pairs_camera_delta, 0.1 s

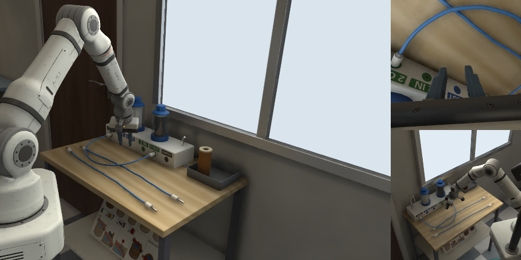R -296 53 1389, -9 78 62, -100 -5 -8, 28. Camera 616, 8 -94 -33

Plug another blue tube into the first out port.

position x=-22 y=-4 z=+1 rotation rx=+0.8 ry=-9.0 rz=-3.2
